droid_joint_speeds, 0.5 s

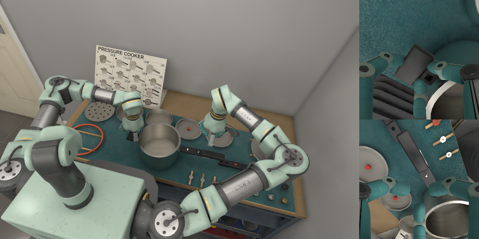R joints 111 56 -100 111 -114 113 76, 446 -296 226, 0 0 -100, -52 85 0, 29, tips 0 -23 133, 20 11 133, -19 11 133. L joints 90 20 -93 109 -128 111 25, 438 51 119, 2 6 -100, 89 -46 -1, 32, tips 0 21 144, 30 -14 146, -15 -7 143. Torso joints 304. Base. Camera -120 -245 976, 64 10 -76, 24 -97 7

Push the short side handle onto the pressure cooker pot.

[0.00, 0.00, 0.00, 0.00, 0.00, 0.00, 0.00, 0.79, 0.000, 0.000, 0.000, 0.000, 0.000, 0.000, 0.000, 0.000, 0.000, 0.00, 0.00, 0.00, 0.00, 0.00, 0.00, 0.00, 0.88, 0.000, 0.002, 0.000, 0.000, -0.003, -0.002, 0.000, -0.002, 0.000, 0.000, 0.000, 0.000, 0.000]
